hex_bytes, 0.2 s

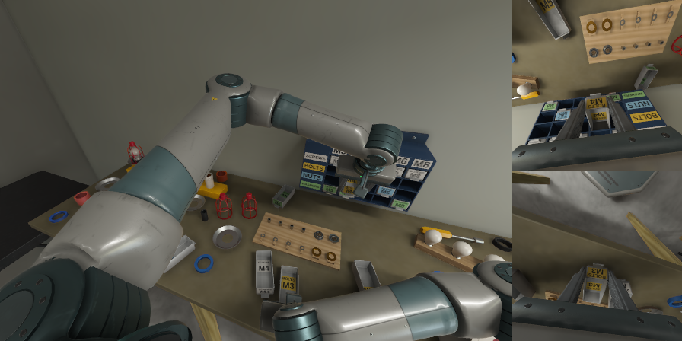R 85 610 243, 8 87 49, -99 0 16, 51. L 304 413 503, 19 85 49, -93 0 36, 51. Base. Head 38 34. Camera 630, 0 56 83, 100 0 0

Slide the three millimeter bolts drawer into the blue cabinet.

800800800800800800AF86B07ED8B57FB8197F0B00800800800800800
